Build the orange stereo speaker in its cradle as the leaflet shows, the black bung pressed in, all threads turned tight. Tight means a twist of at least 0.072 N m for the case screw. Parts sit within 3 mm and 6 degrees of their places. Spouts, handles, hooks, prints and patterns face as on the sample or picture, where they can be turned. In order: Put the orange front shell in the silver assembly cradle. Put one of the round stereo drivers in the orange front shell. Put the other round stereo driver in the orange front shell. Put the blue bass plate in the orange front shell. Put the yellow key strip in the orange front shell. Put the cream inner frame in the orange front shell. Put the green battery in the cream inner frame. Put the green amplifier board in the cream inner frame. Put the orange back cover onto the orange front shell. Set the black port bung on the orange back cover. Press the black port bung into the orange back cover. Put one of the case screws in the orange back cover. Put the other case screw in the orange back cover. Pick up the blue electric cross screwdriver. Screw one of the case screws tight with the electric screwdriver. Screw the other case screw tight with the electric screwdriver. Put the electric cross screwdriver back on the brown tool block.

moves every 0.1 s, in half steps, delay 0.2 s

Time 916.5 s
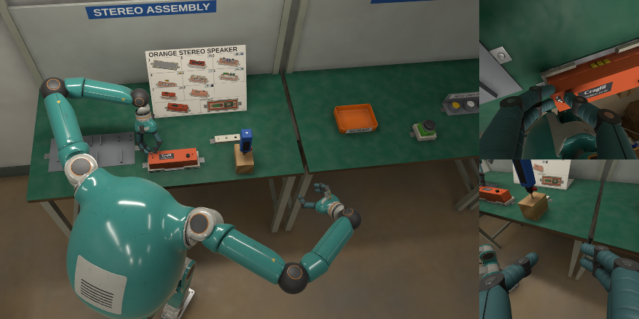C559 R585864436457558570585500552062t500460645i512539647m488539647e557823343 L429879488511590458596480482011t500515645i512487647m488486647e350809504

Lt500495500i500506500m500500499
Lt500494500
Lt500496499i500501499
Lt500496498i500502499m500504499
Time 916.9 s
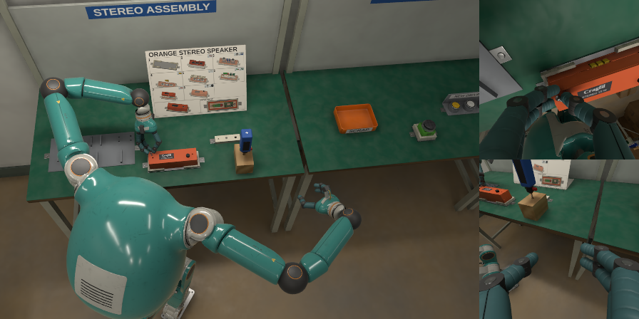C559 R585864436457558570585500552062t500460645i512539647m488539647e557823343 L429879488512590458596479482004t500511646i512494647m488486647e350809504

Li500502498m500505498
Li500502499
hold
Lt500498499i500502500
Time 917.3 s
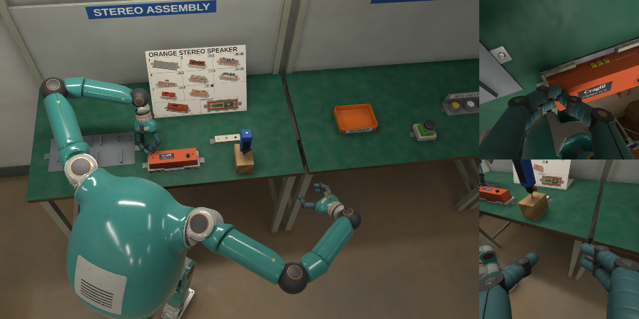C559 R585864436457558570585500552062t500460645i512539647m488539647e557823343 L429879488512590458596479482000t500507645i512496646m488488646e350809504

Lm500502500
hold
hold
L500500500
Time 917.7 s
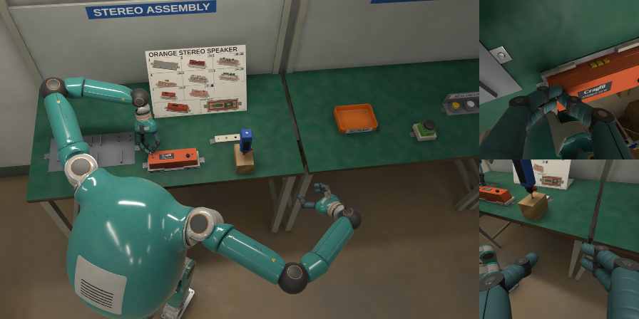C559 R585864436457558570585500552062t500460645i512539647m488539647e557823343 L429879488512590458596479482000t500507644i512496646m488490646e350809504

L500498500t500497499
Lt500498500
L500496500t500499500
hold
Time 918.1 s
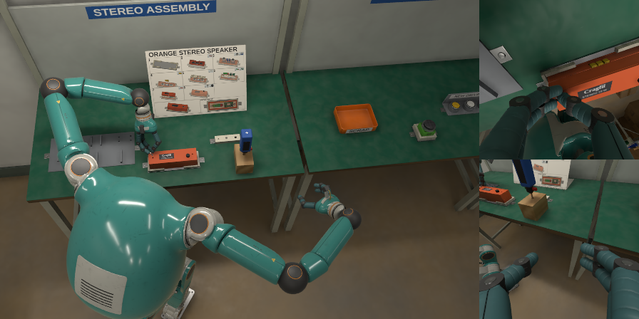C559 R585864436457558570585500552062t500460645i512539647m488539647e557823343 L429879488511590458596480482000t500506644i512497646m488490646e350809504

L500498500t500498499
hold
hold
Lm500501500
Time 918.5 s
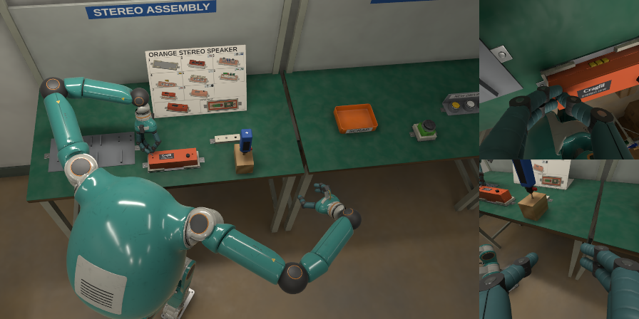C559 R585864436457558570585500552062t500460645i512539647m488539647e557823343 L429878488511590458596480482000t500506645i512496646m488491646e350809504

Li500502499
Lt500498499m500501500
hold
Lt500499500
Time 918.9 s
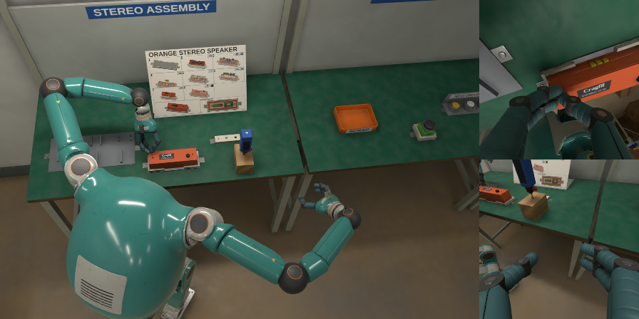C559 R585864436457558570585500552062t500460645i512539647m488539647e557823343 L429878488511590458596480482000t500506645i512497646m488492646e350809504

hold
L500498500
L500494500t500498499
L500490500502498501500t500493497i500506498m500504499
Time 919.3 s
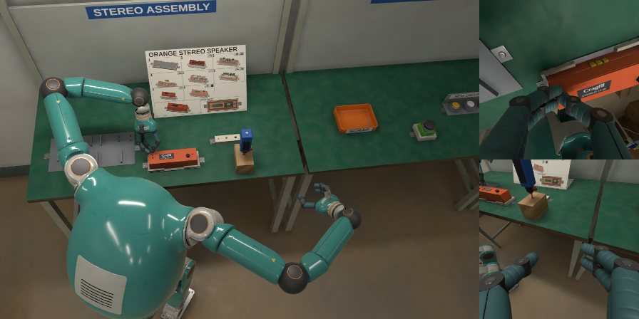C559 R585864436457558570585500552062t500460645i512539647m488539647e557823343 L429878488511590458596480482000t500506645i512497646m488492646e350809504

L500486497506494502500t500490495i500508496m500507497
L500484497512490507500t500497499i500503499m500501500
L500486497515484513500t500500501i500501500m500498501
L498490496520480517500t500500501
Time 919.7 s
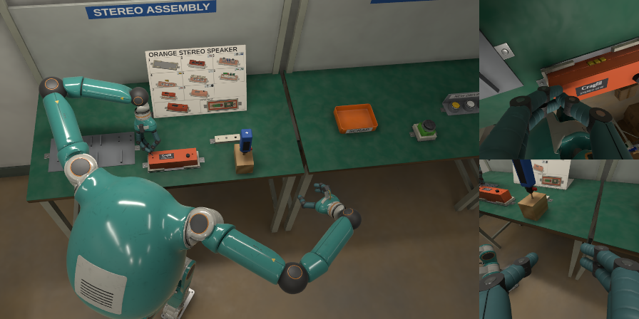C559 R585864436457558570585500552062t500460645i512539647m488539647e557823343 L429876488511592462597482485000t500504644i512497646m488495645e349808504

L498492496523478516500t500499499m500499500
L499492494523476516500t500498499i500502499m500501500e523468498
L499492494523476516500m500501500
L501492496523478516500
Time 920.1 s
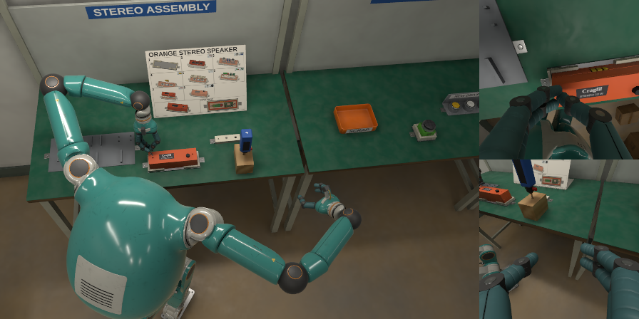C559 R585864436457558570585500552062t500460645i512539647m488539647e557823343 L429874488505597478600494498000t500505645i512496647m488493646e352803503

L500494497520480517500
L500494497519480515500
L498496496515486510500
L500498497509492505500
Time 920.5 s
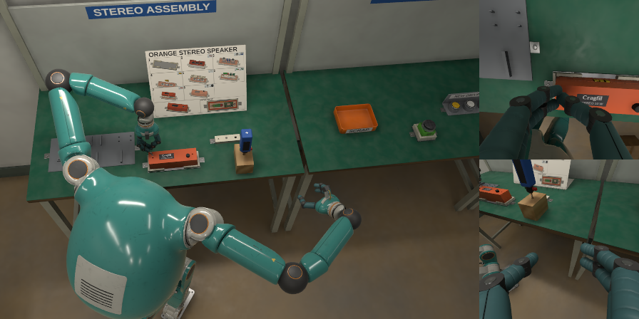C559 R585864436457558570585500552062t500460645i512539647m488539647e557823343 L429872487495600494599506515000t500505645i512496646m488493646e358797503

L500500500503496503500
hold
hold
hold
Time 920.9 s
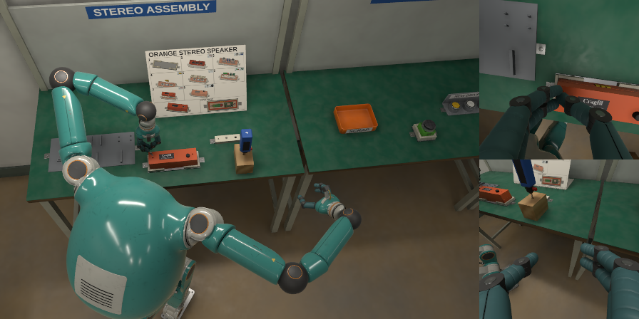C559 R585864436457558570585500552062t500460645i512539647m488539647e557823343 L428872487492600499597508521000t500505645i512496646m488493646e362795504

Lt500504502i500496502m500495502
Lt500518506i500481505m500477506
Lt500543507i500452505m500463506
Lt500558501i500445501m500450501
Lt500550495i500452496m500461498
Li500470494m500474496
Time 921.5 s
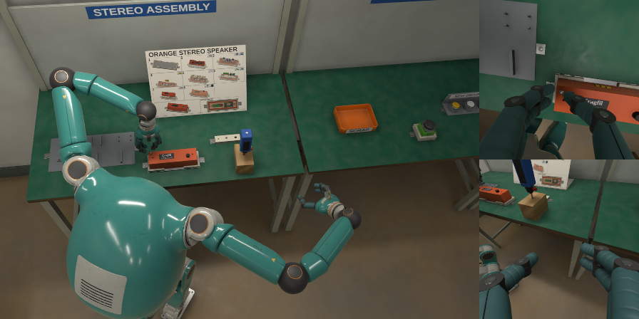C559 R585864436457558570585500552062t500460645i512539647m488539647e557823343 L428872487492600499597508521032t500524651i512477652m488474652e363795504

Li500485495m500482495
Lt500506497
Lt500501499i500499499m500496498
L500502500t500492499i500509499m500508499
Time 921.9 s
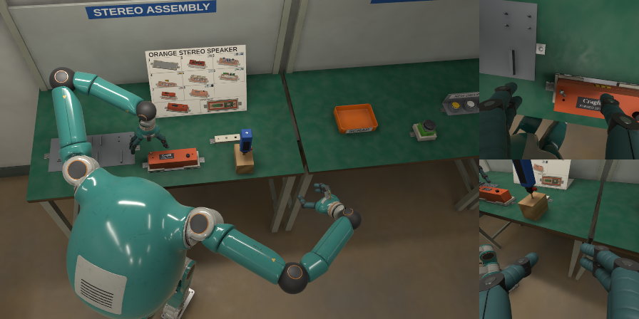C559 R585864436457558570585500552062t500460645i512539647m488539647e557823343 L428872487492600499597508521125t500572647i512429648m488433649e363795504

L500506500t500486500i500512500m500511500
L500512500i500511499m500510499
L500516500t500492500i500511500m500510500
L498518499t500495500i500512500m500511500
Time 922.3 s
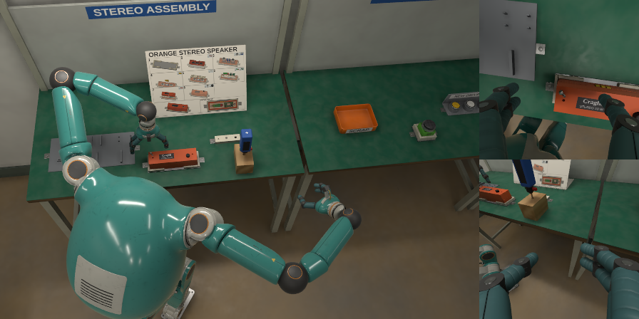C559 R585864436457558570585500552062t500460645i512539647m488539647e557823343 L428872487492600499597508521113t500566646i512436647m488436647e363795504

L498518499t500495500i500512500m500511500
L500516500t500494500i500512498m500511500
L500516500t500493499i500512492m500511495
L500512500t500492499i500513487m500511490
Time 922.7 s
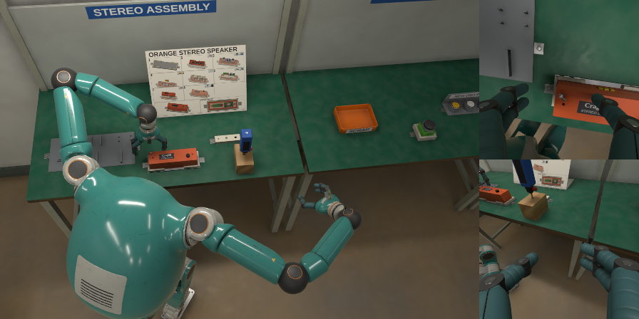C559 R585864436457558570585500552062t500460645i512539647m488539647e557823343 L428876487492600499597508521091t500557646i512450647m488448647e363797505

L500510500t500491499i500512487m500513485
Lt500490495i500511491m500511488
Lt500488491i500510496m500511493
Lt500488488i500510499m500510498
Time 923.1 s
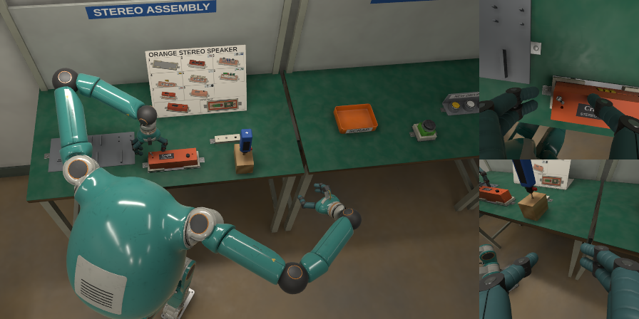C559 R585864436457558570585500552062t500460645i512539647m488539647e557823343 L429878487493600500598507521068t500550645i512467634m488464637e364798505

Lt500488489i500512500m500512500
L500500500t500490493i500510500m500512500
Lt500492497i500505500m500505500
Lt500494500i500503500m500505500
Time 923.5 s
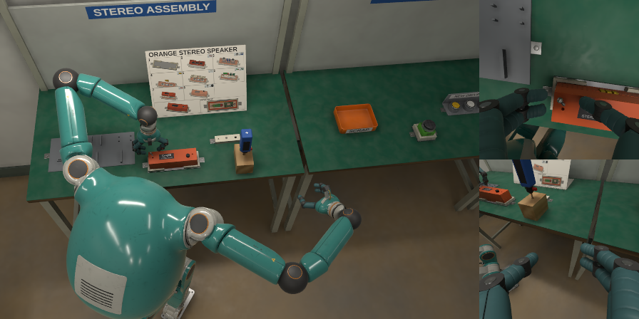C559 R585864436457558570585500552062t500460645i512539647m488539647e557823343 L429879487492600499597508521039t500534633i512479631m488477631e364798506

Lt500495500i500502500
Lt500493500
Lt500493500
Lt500494500
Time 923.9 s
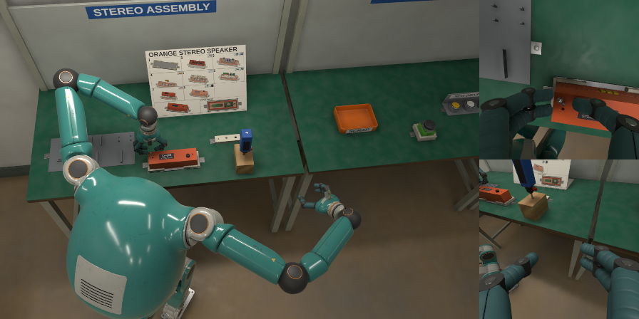C559 R585864436457558570585500552062t500460645i512539647m488539647e557823343 L428879487492600499597508521023t500525630i512485631m488485631e364798506

Lt500495500
L500500500500496500500t500499499i500501499m500501499
L500500500500492500500t500499500i500500499m500500499
L500502500500488500500t500498500i500499500m500499500
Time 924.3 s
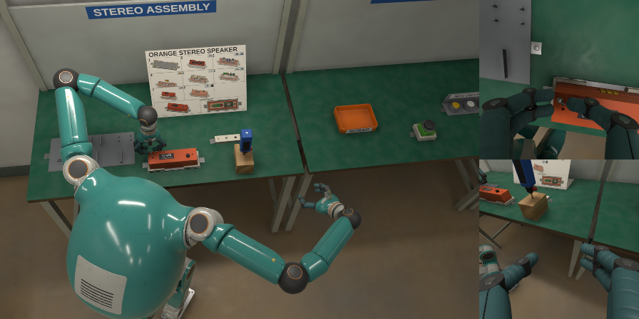C559 R585864436457558570585500552062t500460645i512539647m488539647e557823343 L429879487492600499597508521015t500518630i512486631m488486631e364798506

L499502502500484500500i500500501m500499500
L499504502499482502500
L498506499499484502500e504494498
L498508499502490501500
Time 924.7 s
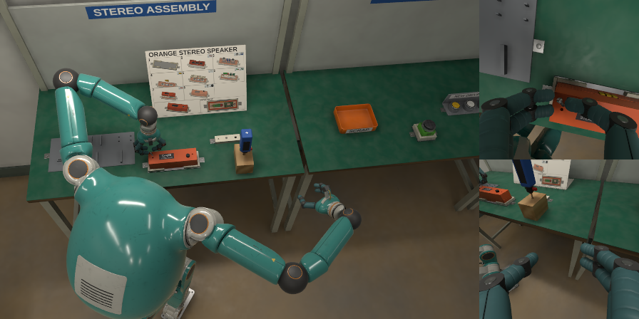C559 R585864436457558570585500552062t500460645i512539647m488539647e557823343 L428879487492600499595508529013t500516630i512486630m488486630e364798506

L500510500
L500512500
L500512500
L500508500
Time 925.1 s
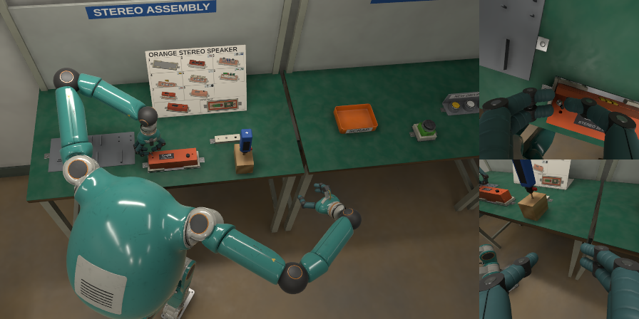C559 R585864436457558570585500552062t500460645i512539647m488539647e557823343 L428881487491600498593509537012t500515630i512486631m488486630e365798506

L500504500
hold
L500502500
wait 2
Lt500496500i500505499m500505500
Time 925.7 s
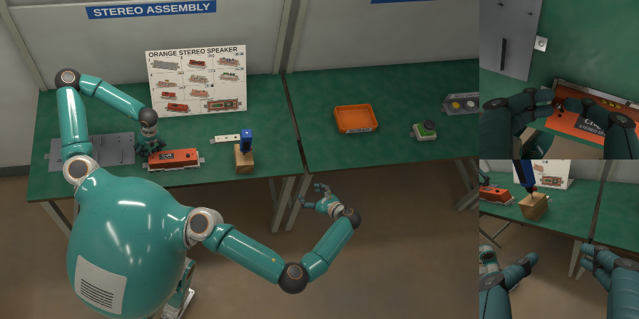C559 R585864436457558570585500552062t500460645i512539647m488539647e557823343 L428882487491600498593509537012t500515629i512486631m488486630e365799506

hold
Lt500496500i500505500
Lt500497500i500505500m500505500
Lt500497500i500505500m500505500
Lt500501500i500500499m500500499
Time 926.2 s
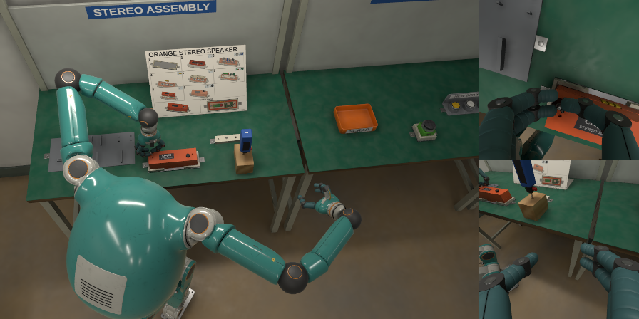C559 R585864436457558570585500552062t500460645i512539647m488539647e557823343 L428883487491600498593509537003t500510629i512491630m488490630e365799506

Lt500499499i500500499m500501499
Lt500497498i500501499m500502498
Lt500496498i500502499
Lt500496498i500503499m500504498
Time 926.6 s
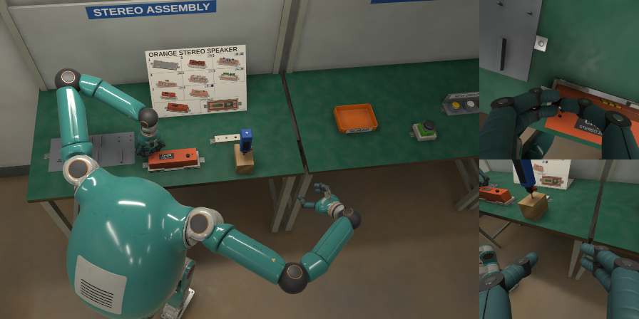C559 R585864436457558570585500552062t500460645i512539647m488539647e557823343 L428883487491600498593509537001t500510629i512494630m488491630e365799506

hold
Lt500496498m500505498
Li500501500
Li500501500
